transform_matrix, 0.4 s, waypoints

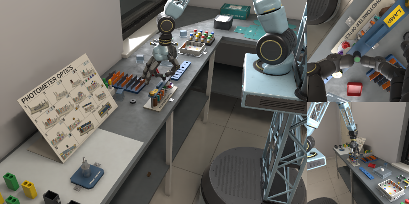R 552 2 113, 2 2 -100, 87 49 3, 11, tips 0 -19 158, 30 95 176, 0 15 161, -30 95 176. Base. Camera 255 1297 888, 22 -79 -58, -97 -25 -1
matrix: -0.492 0.870 0.021 0.552 0.870 0.492 0.020 0.002 0.007 0.028 -1.000 0.113; gripper: 0.011; thumb: 0.000 -0.019 0.158; index: 0.030 0.095 0.176; middle: 0.000 0.015 0.161; ring: -0.030 0.095 0.176
base: 0.000 0.000 0.000

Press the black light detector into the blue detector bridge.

matrix: -0.492 0.870 0.030 0.552 0.871 0.491 0.027 0.002 0.009 0.040 -0.999 0.105; gripper: 0.000; thumb: 0.000 -0.004 0.149; middle: 0.000 -0.009 0.146
